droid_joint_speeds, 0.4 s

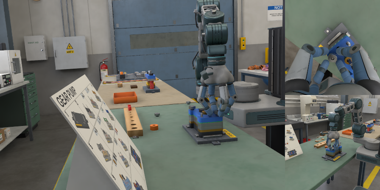R joints 7 -84 14 106 0 60 165, 309 333 952, 0 0 -100, 2 -100 0, 35, tips 0 -27 157, 27 0 157, 0 27 157, -27 0 158. Torso joints 567. Base. Camera 656 1271 1177, -9 -98 -16, -99 10 -6

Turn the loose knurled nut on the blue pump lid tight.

[-0.01, 0.01, -0.02, -0.01, 0.01, 0.04, -2.16, 0.78, 0.000, 0.000, 0.000, 0.000, 0.000, 0.000, 0.000, 0.000, 0.000, 0.000, 0.000, 0.000, 0.000, 0.000, 0.000, 0.000]
